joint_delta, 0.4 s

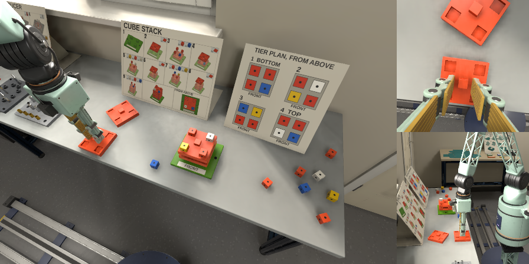R joints -36 29 132 -1 18 37, 472 321 49, 0 0 -100, -1 -100 0, 37. Torso joints 28. Camera 247 -213 619, 53 26 -81, 38 -92 -4

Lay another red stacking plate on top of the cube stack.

R500506501500493501476
